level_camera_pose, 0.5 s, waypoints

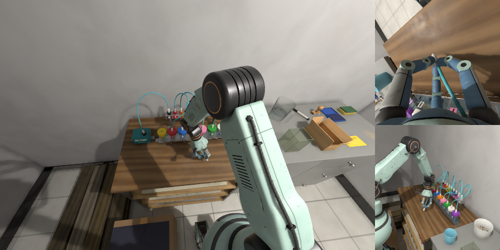R 99 692 348, 35 90 -25, -57 41 71, 5, tips 0 -15 147, 8 2 143, -9 2 143. Base. Head -6 50. Camera 1552, 0 77 64, 100 0 0
R525673337535590475443541571005t500500500i500500500m500500500 B500500500 E500500

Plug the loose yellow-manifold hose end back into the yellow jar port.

R498662347523596516460495592008t500513494i476492482m524492482
